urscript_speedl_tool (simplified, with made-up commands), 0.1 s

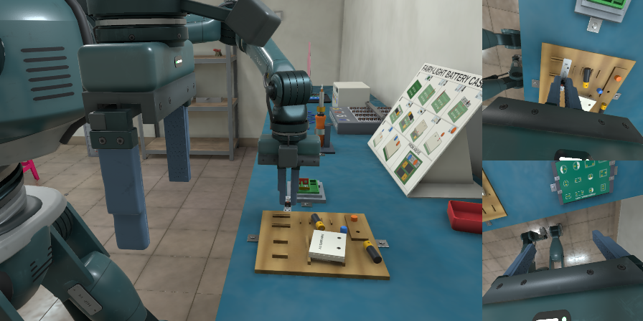R -70 127 283, 0 100 0, -11 0 -99, 110. L 84 307 658, 0 100 -1, 99 0 -16, 10. Base. Camera 1172, -1 33 94, 100 2 0

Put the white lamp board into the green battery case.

right: speedl(in_tool([0.000, 0.000, 0.000, 0.00, 0.00, 0.00]), a=5)
right: rq_move(0)
left: speedl(in_tool([0.210, 0.072, -0.001, 0.00, 0.00, -0.07]), a=5)
left: rq_move(239)
set_base([0.000, 0.000, 0.00])
